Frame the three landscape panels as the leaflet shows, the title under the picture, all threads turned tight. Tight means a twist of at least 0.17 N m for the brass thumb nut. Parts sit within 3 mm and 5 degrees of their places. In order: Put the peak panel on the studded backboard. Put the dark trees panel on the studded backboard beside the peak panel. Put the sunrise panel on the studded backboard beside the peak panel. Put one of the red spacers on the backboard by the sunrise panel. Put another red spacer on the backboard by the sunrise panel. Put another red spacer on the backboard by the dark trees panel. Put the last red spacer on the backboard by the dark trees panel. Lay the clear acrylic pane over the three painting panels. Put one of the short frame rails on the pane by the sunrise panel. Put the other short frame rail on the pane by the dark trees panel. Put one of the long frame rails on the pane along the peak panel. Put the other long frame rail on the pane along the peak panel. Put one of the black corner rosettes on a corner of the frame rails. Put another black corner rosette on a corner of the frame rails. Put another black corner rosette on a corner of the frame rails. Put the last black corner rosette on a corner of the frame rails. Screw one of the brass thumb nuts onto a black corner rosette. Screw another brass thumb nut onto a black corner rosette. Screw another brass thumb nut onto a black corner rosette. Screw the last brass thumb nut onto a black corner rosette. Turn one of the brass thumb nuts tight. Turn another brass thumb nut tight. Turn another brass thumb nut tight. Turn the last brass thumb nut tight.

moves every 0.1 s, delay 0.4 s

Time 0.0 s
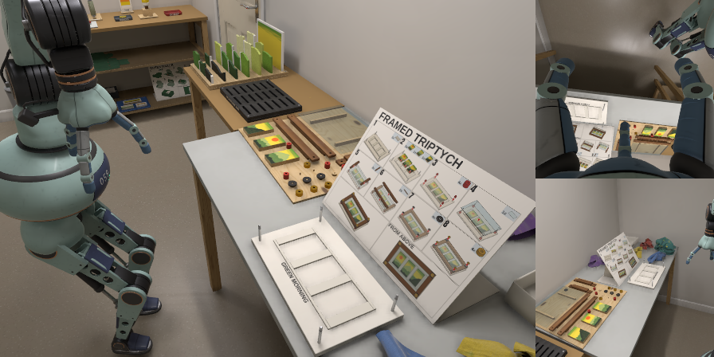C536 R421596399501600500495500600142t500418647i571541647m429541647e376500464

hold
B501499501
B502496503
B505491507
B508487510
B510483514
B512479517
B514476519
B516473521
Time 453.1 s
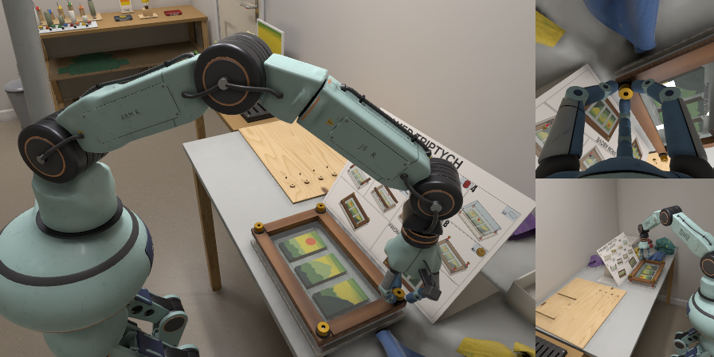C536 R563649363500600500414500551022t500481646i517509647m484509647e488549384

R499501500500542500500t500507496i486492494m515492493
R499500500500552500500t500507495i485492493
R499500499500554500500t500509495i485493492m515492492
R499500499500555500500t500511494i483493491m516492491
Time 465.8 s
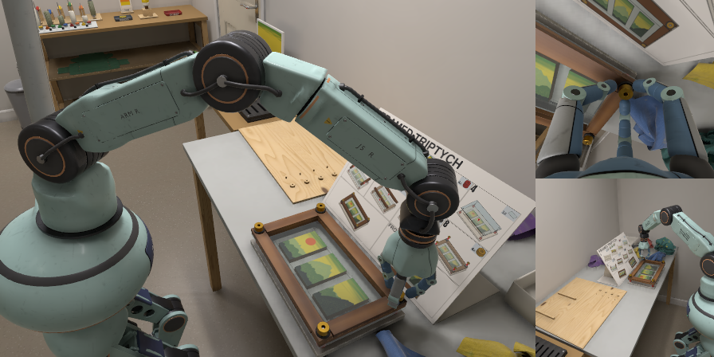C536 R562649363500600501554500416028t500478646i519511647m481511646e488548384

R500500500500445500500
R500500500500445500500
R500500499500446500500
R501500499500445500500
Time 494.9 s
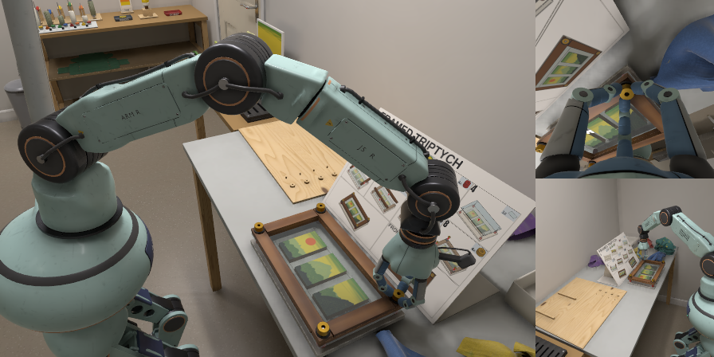C536 R563650363500600500429500430014t500487645i515510646m487507646e488549384

Ri471493484m519482485
R500501499
hold
Rt501516491i473494484m521481484
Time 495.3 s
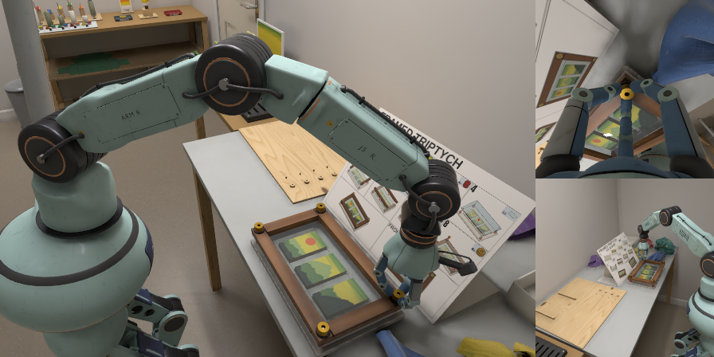C536 R563650363500600500416500447015t500487645i516508646m488510646e488550384

hold
hold
hold
Rt501516492i472495484m520480484
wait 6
Rt501516491i472496484m520479484
hold
hold
R500501500500505500500
R500501500500510500500
R500501500500511500500t501516491i471497484m519478483
R500501500500510500500
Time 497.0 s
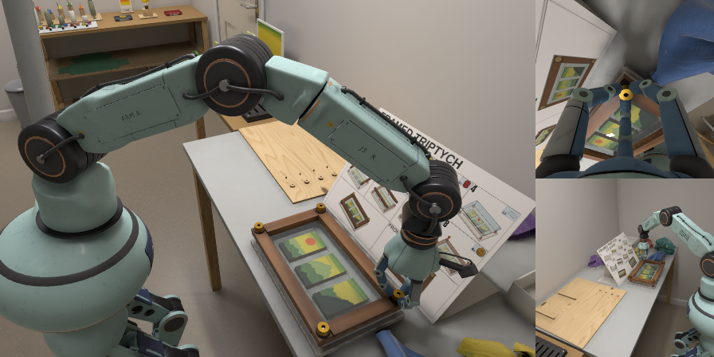C536 R563650363500600500415500448015t500487646i514508646m486509646e488550384

R500500500500507500500
Rt501516491i471499484m519476483
hold
hold
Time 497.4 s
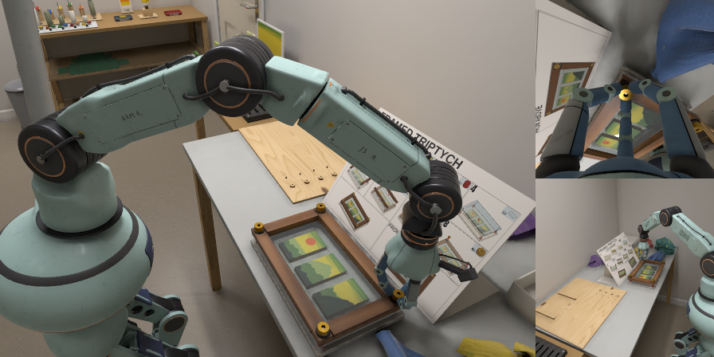C536 R563650363500600501409500458015t500487646i514507646m487510646e488550384

Rt501516491i471501484
hold
Rt501516491m518475482
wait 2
Rt501508496i485499493m512488492
Rt500499500i500500501m501500500
Rt500498500i502501500m498501500
Rt500496500i503503500m496501500
R500501500t500492500i504505500m493501500
Rt500492500i505506500m494501500
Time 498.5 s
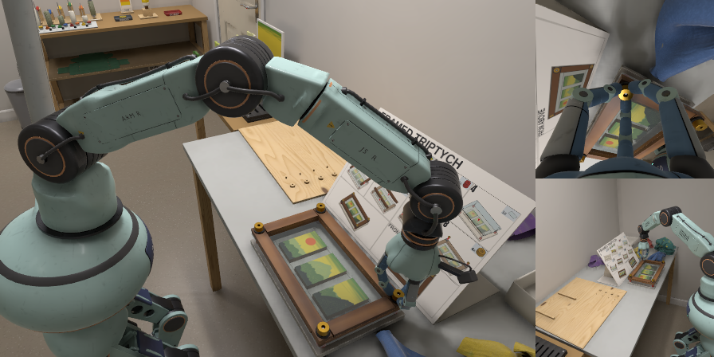C536 R563650363500600501408500461015t500487646i514506646m486510646e489550384

Ri502504500m497500500
hold
R500500500
hold
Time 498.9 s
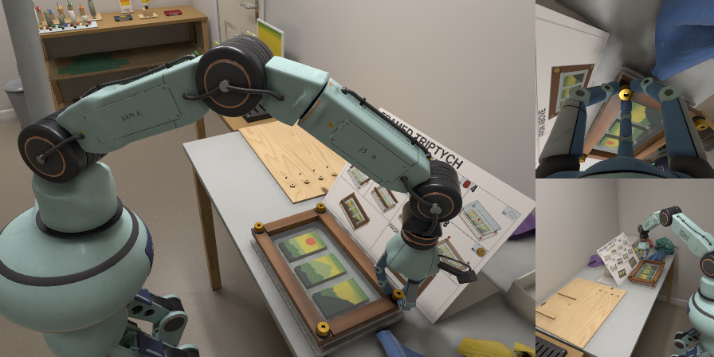C536 R563650363500600501408500462024t500482646i518508646m483512646e488550384

hold
R500493500
R500487500
R500486500
R500490500
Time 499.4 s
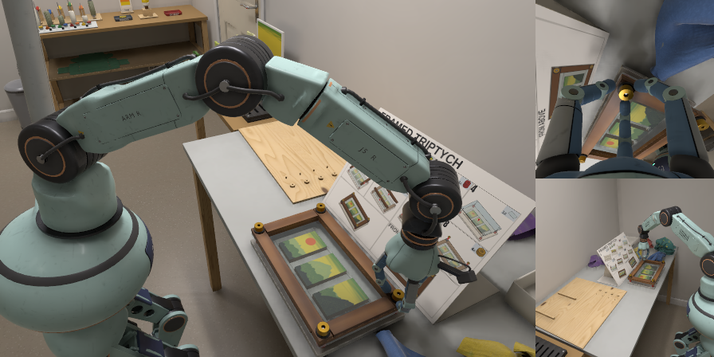C536 R563650363500600501407500462032t500476646i520512646m480512647e488550384

R500494500
hold
hold
hold
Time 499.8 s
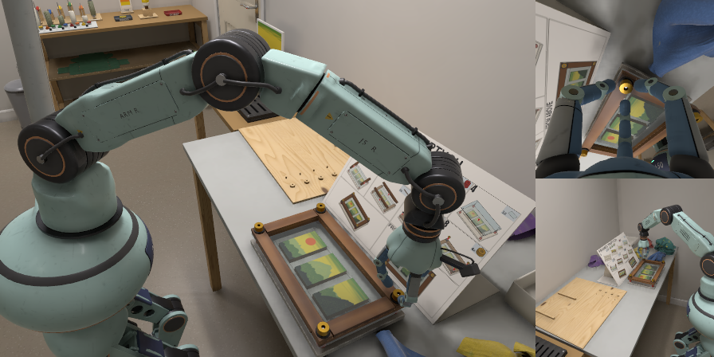C536 R563646363500600501407500462032t500476646i520512646m480512647e487548384

R493498505500488500500t500499500i501500500m499500500
R485496511500475500500
R480496514500462500500
R478498515500452500500m499500500
R478498515500448500500
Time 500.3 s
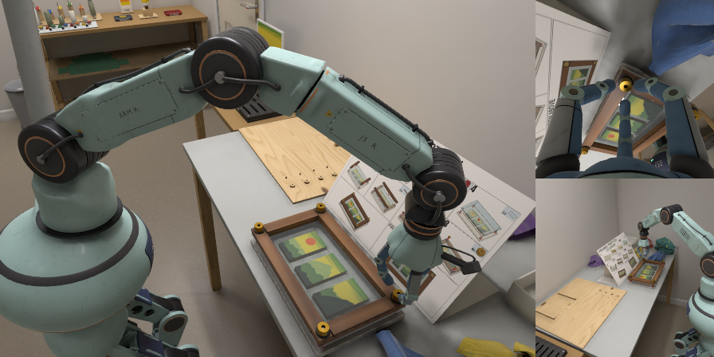C536 R563645363500600501407500462032t500476646i520512646m480512647e487547384

R478499515500446500500
R478499515500446500500
R479499515500447501500
R479499515500447501500
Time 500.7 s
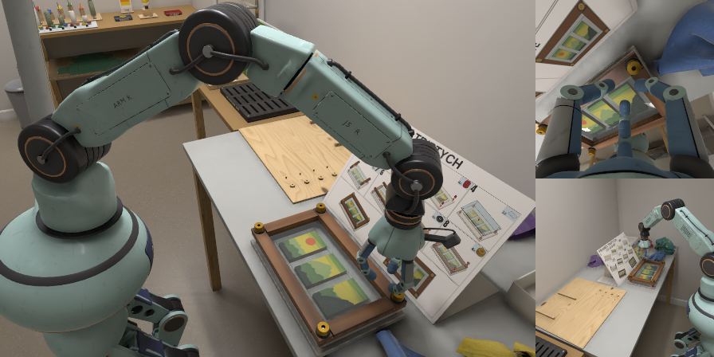C536 R555643368500600500440500420033t500475646i521512646m479512647e483538388

R479500515500447500500
R479499515500448500500
R478499515500447501500
R478500515500446501500
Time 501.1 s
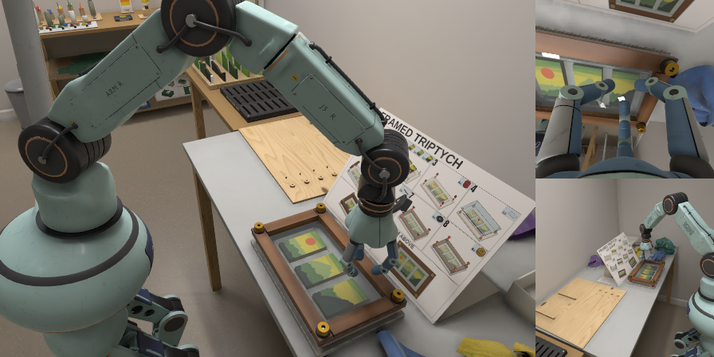C536 R545643375501600500518499402034t500475646i521512646m478512647e477530392

R478500515500446501500
R478500515500446501500
R478500515500446500500
R479500515500447500500
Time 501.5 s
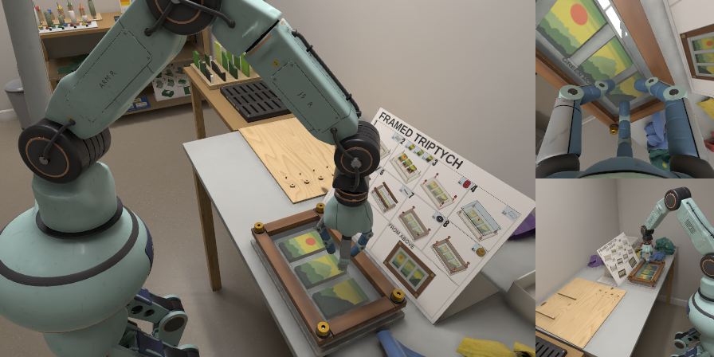C536 R536643382501600499583499444034t500475646i521512646m478512647e472523396

R479500515500447501500
R479501515500447501500
R479501515500447500500
R478500515500447500500
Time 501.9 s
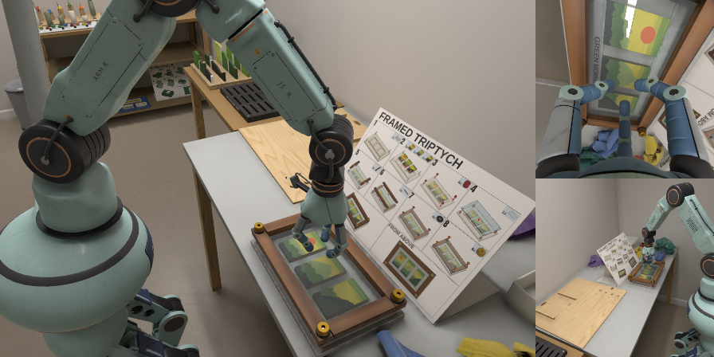C536 R526643388501600500597499523034t500475646i521512646m478512647e466518399

R478500515499447501500
R478501515499446501500
R479501515500446501500
R479501515500447501500
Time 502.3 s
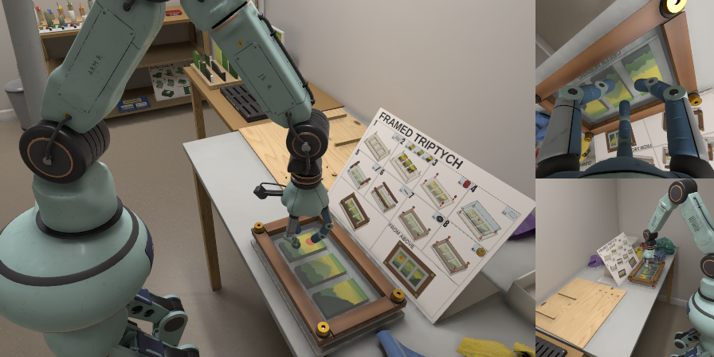C536 R517643395501600500550499586034t500475646i521512646m478512647e461514403

R478502515500446500500
R478502514500448500500
R480502514500451501500
R484502512500464501500
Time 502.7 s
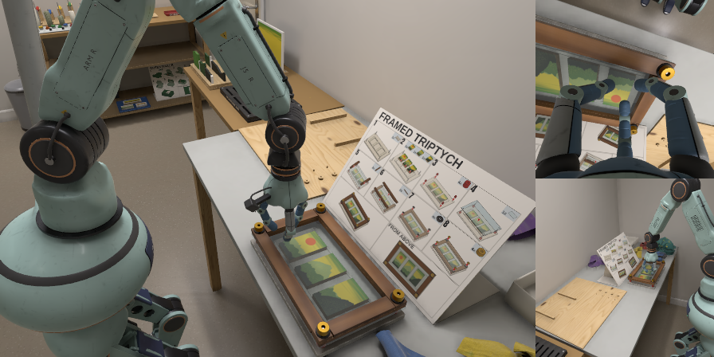C536 R507643402501600500472500596034t500475646i521512646m478512647e456510406

R487503509500480500500
R492502505500491500500
R497501502
R500501500
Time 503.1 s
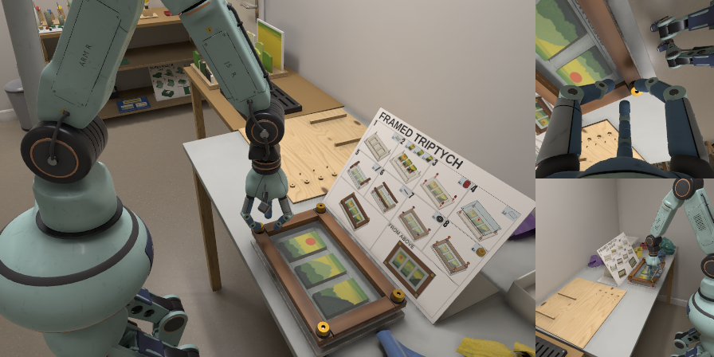C536 R498644408501600500412501547034t500475646i521512646m478512647e452508409

hold
hold
hold
R500505500501499500500t500501500i498499499m503498499
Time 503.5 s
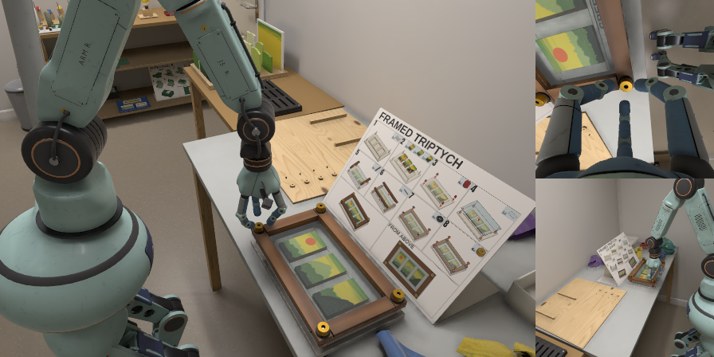C536 R494645411501600500405501530034t500475646i521512646m478512647e451507410

R500511500t500505498i492496497m509495496
R500511499t500502500i497498499m504498499
R500508500t500506498i493496497m507496497
R500505500t500499501i501500501m499501501
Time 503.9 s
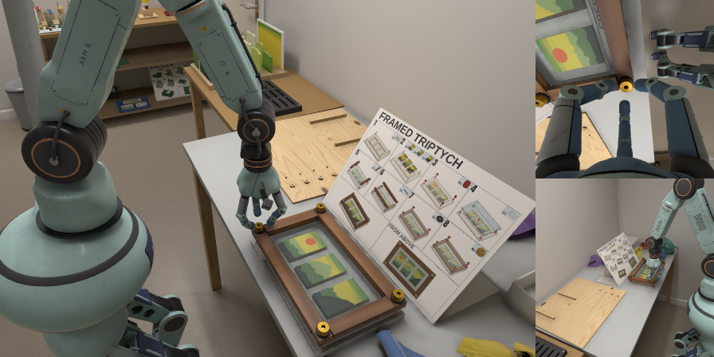C536 R494645411501600500405501530033t500475646i521512646m478512647e451507410

Rt500497501i504502502m495503502
R500501500t500496502i506504503m494504503
Ri504502502
R500500500i501501501m499501501
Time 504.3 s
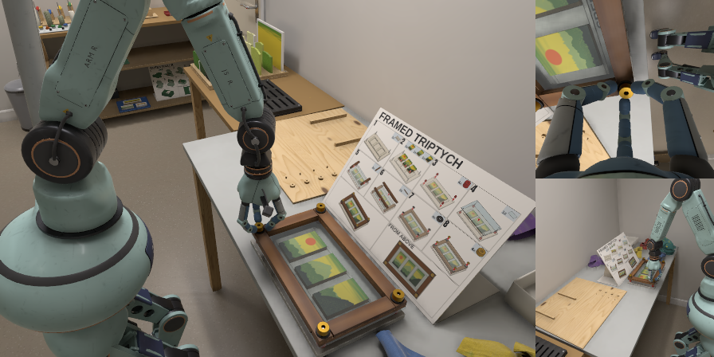C536 R494650411500600501404500529021t500480645i516509644m485509644e455510410

hold
Rt500505500i495497500m505497500
hold
R500500500499501501500t500505500i495497500m505497500
Rt500505500i495497500m505497500
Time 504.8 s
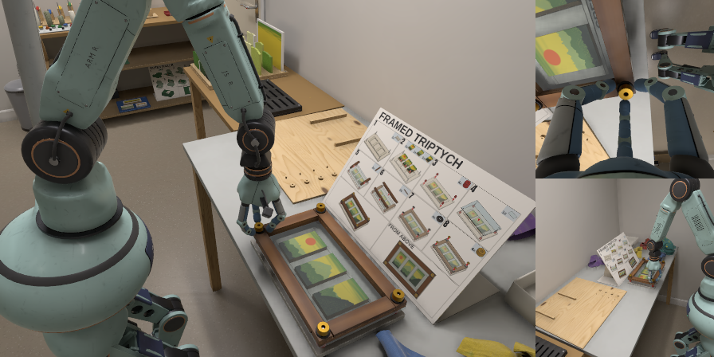C536 R494650411501600501404500529032t500476647i521512647m479512647e455510410

R500500500500500500500t500505500i495497500m505497500
Rt500505500i499500499m501499499
R500500500500503500500t500503499i494497497m506496497
R500501500500521500500t500510494i485491491m516491491
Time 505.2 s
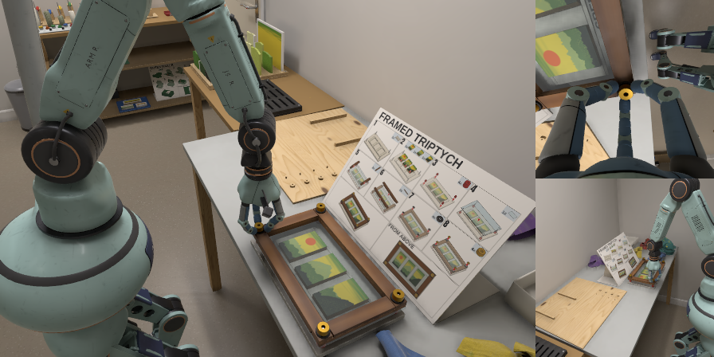C536 R494650411500600500405500530021t500482647i516509647m484509647e455510410

R500501499500539500500t500517490i476487485m524486485
R500500499500547500500t500519489i474486483m525485483
R500500499500549500500t500518490i474488483
R500500500500549500500i474489484
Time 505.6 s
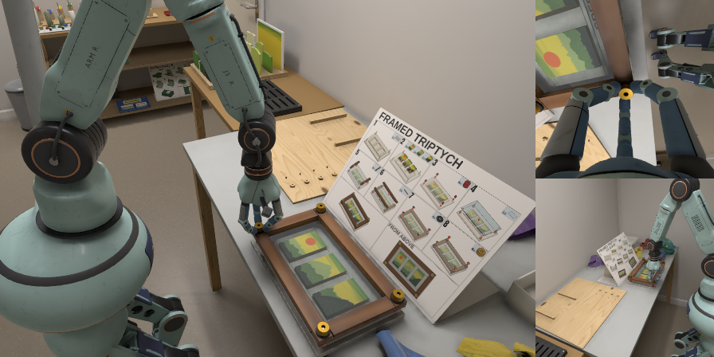C536 R494650411500600500406500535017t500485647i515508647m485509647e455510410

R499500500500550500500m524483483
R499500500499550500500i473490484
R499500500499549500500
R499500500500549500500
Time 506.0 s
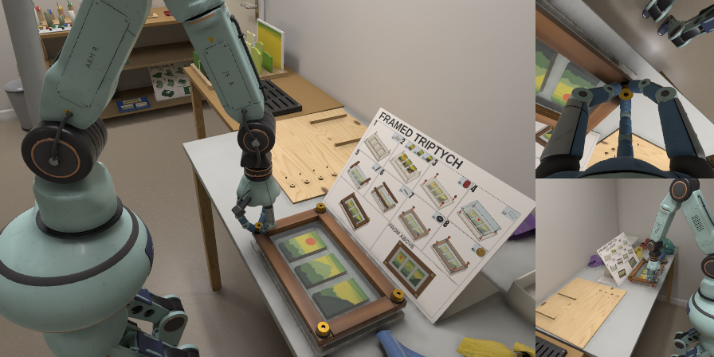C536 R494650410500600500451500587015t500486646i515506646m487509647e455510410

R499500500500547500500
R500500500500538500500i473491484m523483483
R500501500500526500500
R499501500500522500500i472493483m523482483
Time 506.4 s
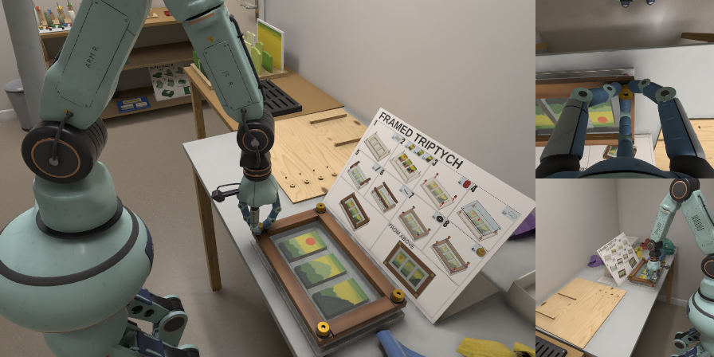C536 R494650410500600500524500597014t500486646i515506646m487509647e455510410

R499501500500520500500
R499501501500521501500m521480483
R500501501500520501500i471495483m521479483
R500501500500512500500
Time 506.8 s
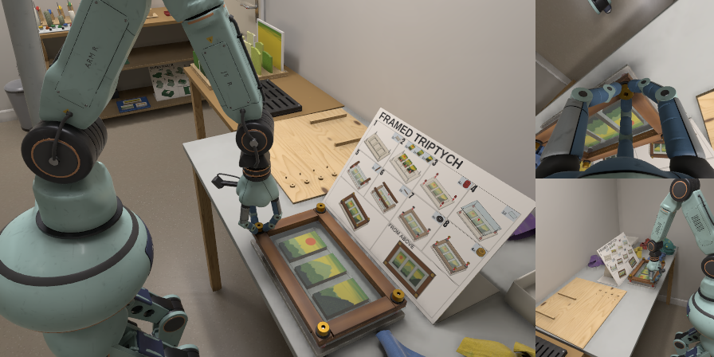C536 R493650410501600500569499572015t500486646i515505646m488510647e455510410

Ri470496484
hold
R500500500500500501500
Ri470497483m520478483
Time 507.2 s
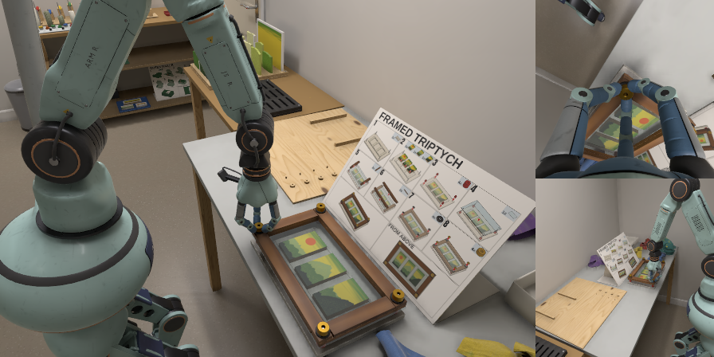C536 R493650410500600500587500549014t500486646i515505646m488510647e455510410

hold
hold
Ri470497484
hold
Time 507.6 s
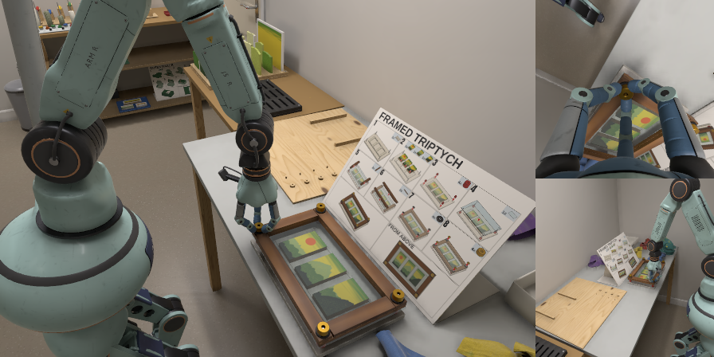C536 R493650410500600500587500549014t500486646i515505646m488510647e455510410

hold
Ri469498484m521478483
hold
hold
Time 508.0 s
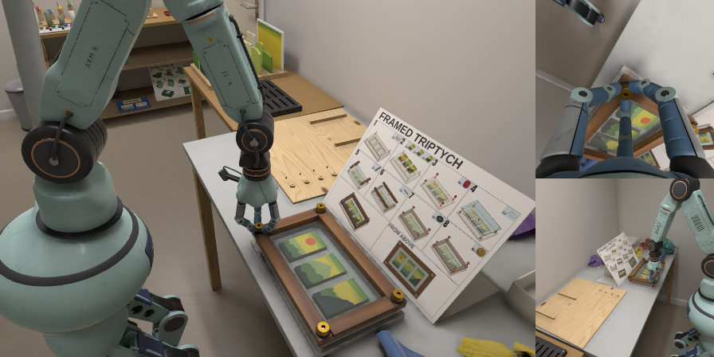C536 R493650411500600500587500549014t500486646i514506646m487509647e455510410

R500501500500507500500
R500501500500514500500
R500501500500516500500
R500501500500516500500
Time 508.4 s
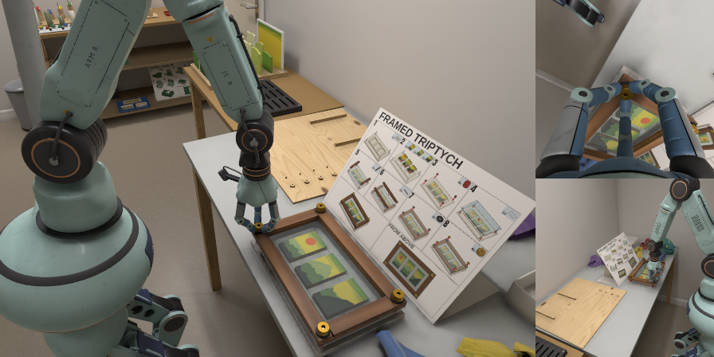C536 R493650411500600500587500549014t500486646i514506647m486509647e455510410

R500501500500510500500
Rt501517490i469499483m521477482
R500501499500501501500
hold
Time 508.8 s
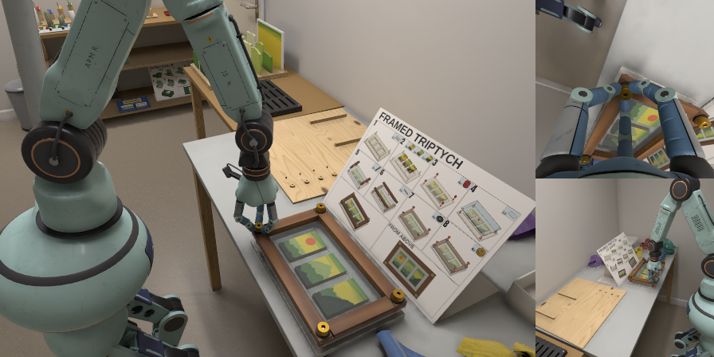C536 R493650411501600500595499532014t500486646i514506647m486509647e455510410

hold
hold
hold
hold
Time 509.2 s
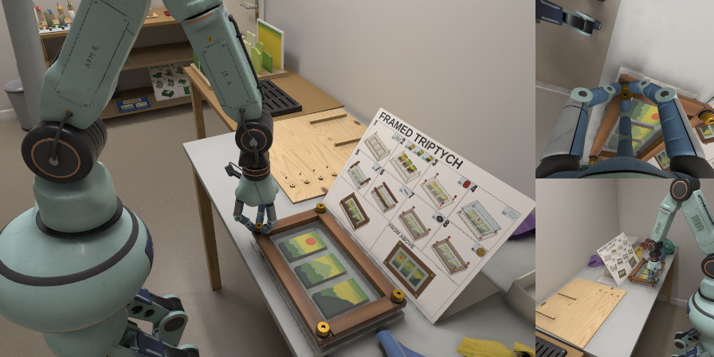C536 R493650411500600500596500527014t500486646i514506647m486509647e455510410

hold
hold
hold
hold
hold
hold
Rt501516491i469500483m521476482
hold
hold
hold
hold
hold
hold
hold
Rt501516491m520475481
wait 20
Rt500509496i484498493m513488492
Rt500501500i499500500m501500500
Rt500498500i502501500m498501500
R500501500t500496500i503503500m496501500
Rt500492499i505505499m493502499
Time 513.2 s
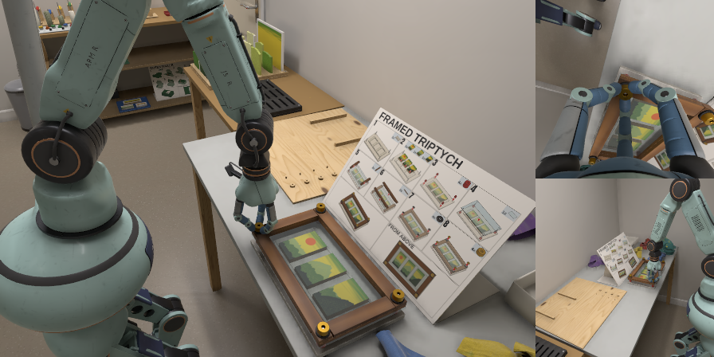C536 R493650411500600500596500527015t500486646i514506647m486509647e455510410

Rt500493500i505506499m494502499
Ri503504500m497501500
Ri501502500
hold
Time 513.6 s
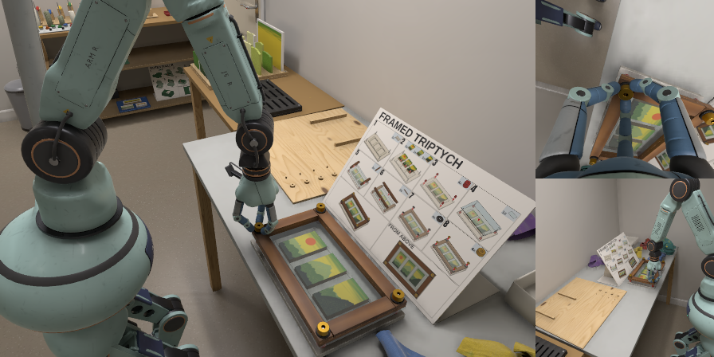C536 R493650411500600500596500526021t500483646i517508647m484511647e455510410

hold
R500493500
R500486500
R500486500
R500489500
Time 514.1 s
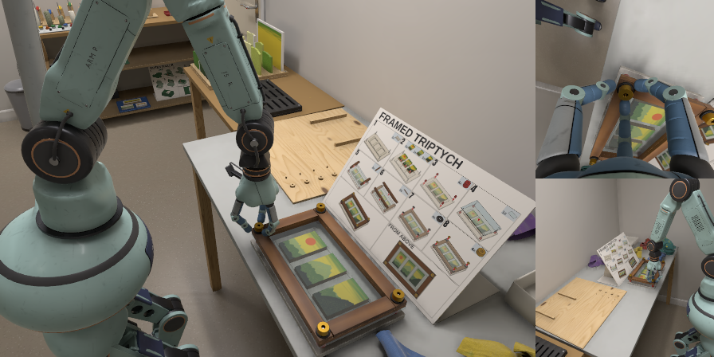C536 R493651411500600500597500526032t500477646i521512646m479512647e455510410

R500494500
hold
hold
R508498504500489500500t500498500i501500500m499500499
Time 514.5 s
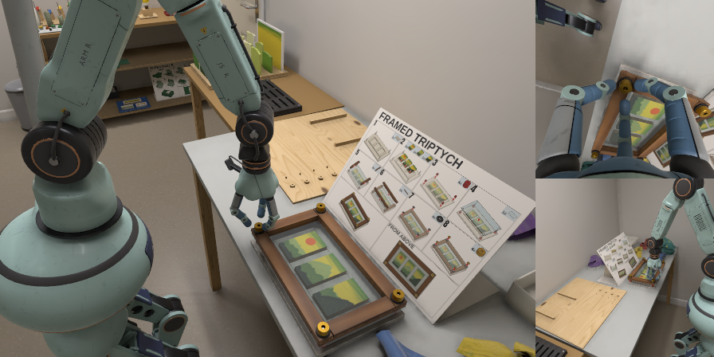C536 R493645411500600500597500526031t500477646i521512646m480512647e451508410

R517496508500476500500
R522496510500462500500m499501500
R524497510500452500500
R525499511500447500500
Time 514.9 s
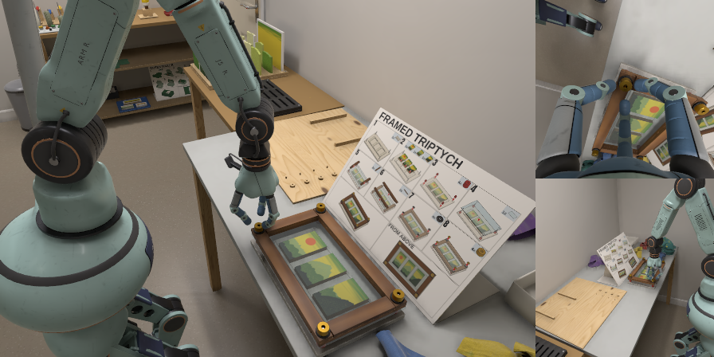C536 R493644411500600500596500528032t500477646i521512646m480512647e450507410

R525499512500445500500
R525500511500445500500
R525500511501446500500
R525500511501445500500
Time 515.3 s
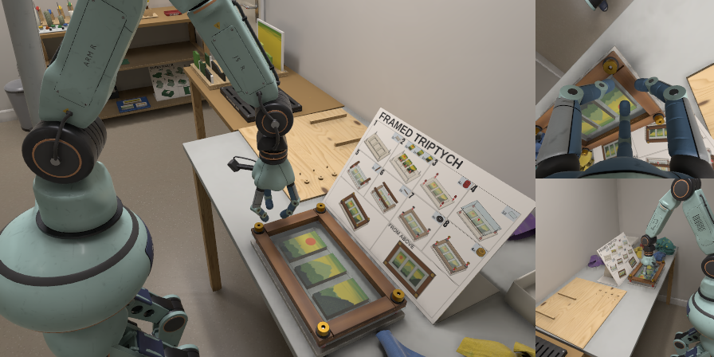C536 R503643415500600500562500579034t500475646i522512646m479513646e453509411

R524501511500446499500
R524501511500446499500
R524501511500446500500
R524502511501447500500
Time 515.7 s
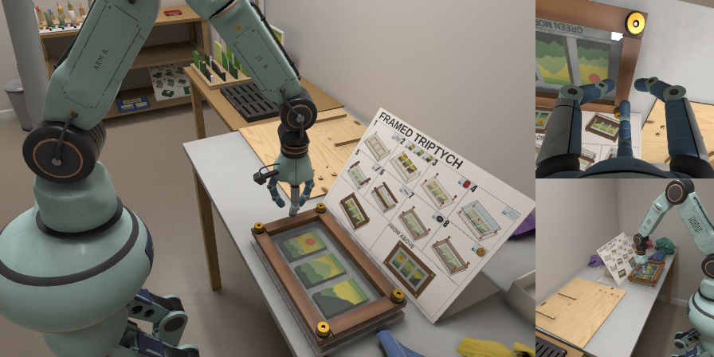C536 R514643420499600500484500599034t500475646i522512646m478513647e459513413

R523503511501449500500
R519504509500464499500
R513504506500481499500
R507503502500492500500
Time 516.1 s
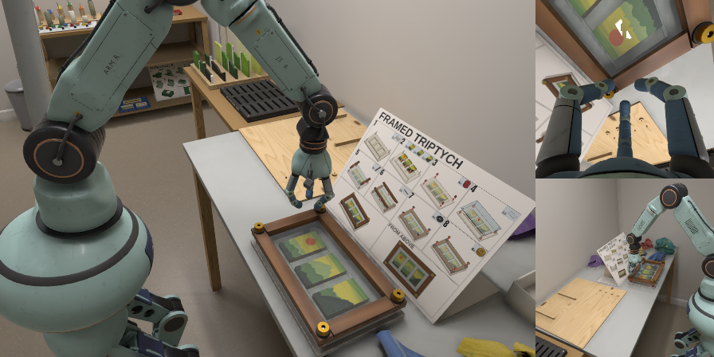C536 R525643425500600500417500555034t500475646i522512646m478513647e465518415

hold
R500501500
hold
R500500500
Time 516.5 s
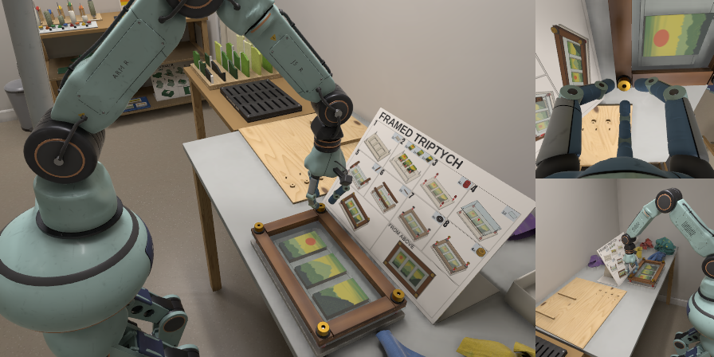C536 R533645429500600500401500512034t500475646i522512646m478513647e470523417

hold
R500501500t500499500m500499500
R500505500t500503499i495497498m505497498
R500510500t500502500i499500500m501499500
R500511500500500499500t500504499i494497498m506497498
R500509500t500498501i501501501m499501501
R500505500t500503499i495497498m505497498
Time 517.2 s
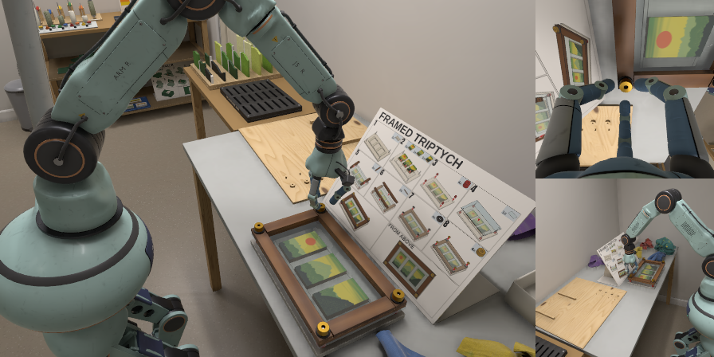C536 R533645428500600500401500512034t500475646i522512646m478513647e471524417

R500502500t500499501i503502501m497501501
hold
hold
Rt500504501i497499501m503499501
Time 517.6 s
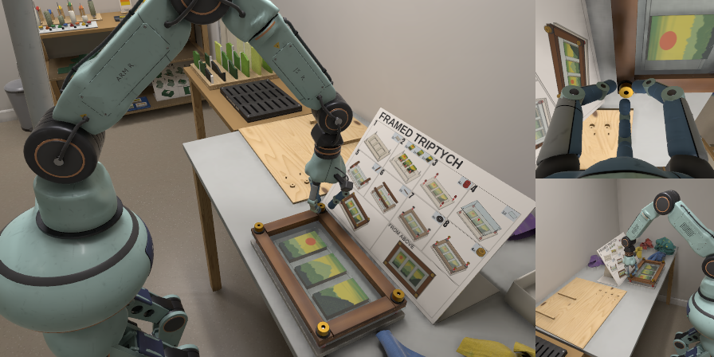C536 R533649428500600500401500512026t500478646i518510645m482510645e472525417

Rt500505500i497498500
Rt500505500i496498500m504498500
Rt500506500i496497500m505497500
Rt500505500i496498500m505497500
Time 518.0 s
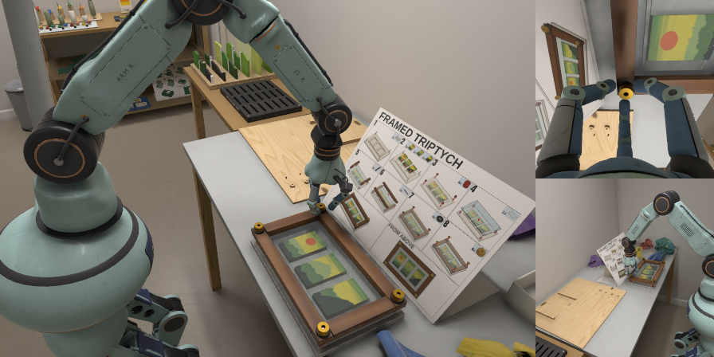C536 R533650428501600500401501512030t500477646i520512646m480511646e473526417

R500500500500504500500t500505500i500499500m500500499
R500501499500521500500t500502499i498499499m503498498
R500501499501538500500t500508495i489494494m512493493
R499501499501547500500t500515491i480489488m521488488
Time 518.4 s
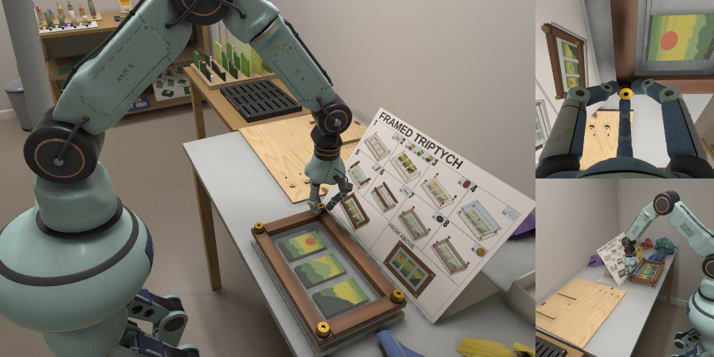C536 R533650428501600500401501512021t500483647i516510647m484509647e473526417

R499500499500549500500t500517491i478489487m521487487
R499500499500550501500t500513494i481495491m516487490
R499500499500549501500i481497491
R499500500500549500500m515485490
